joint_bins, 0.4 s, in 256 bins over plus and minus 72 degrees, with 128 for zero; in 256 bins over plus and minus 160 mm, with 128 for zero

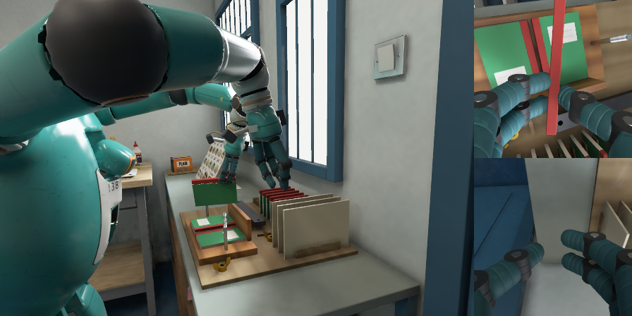R joints 85 71 -61 108 86 -88 -37, 494 -244 265, 26 -1 -96, -6 100 -2, 15, tips 0 -17 146, 12 15 147, -12 15 147. L joints 109 28 -94 74 -68 98 144, 444 59 211, -22 31 -93, 19 94 27, 3, tips 0 11 144, 12 -9 146, -12 -9 146. Torso joints 485. Base. Camera 285 -734 392, 24 96 -15, 97 -25 -4

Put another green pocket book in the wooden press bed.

128 128 128 128 128 128 128 30 128 128 128 128 128 128 128 128 128 121 121 124 125 128 120 145 0 128 128 128 128 128 128 128 128 128 128 128 128 128
